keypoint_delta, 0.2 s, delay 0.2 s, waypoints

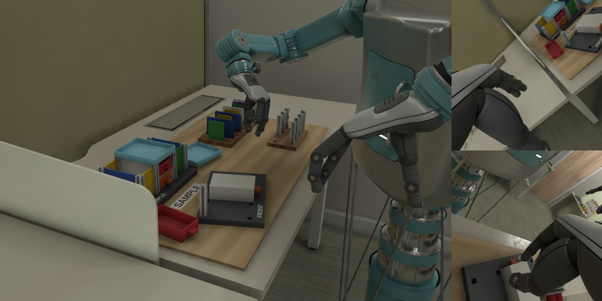R 77 373 984, -6 99 -15, 52 -10 -85, 13, tips 15 27 124, 15 66 125, 7 44 74. L 183 256 469, 0 100 0, 91 0 -40, 96, tips 15 12 123, 21 -106 124, 4 -106 125. Base. Camera 1278, 1 40 92, 100 -2 0

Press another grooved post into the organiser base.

R527501546495500497509500496t500499500i501500500m500500500 L500500500500500500500500500 B500500500
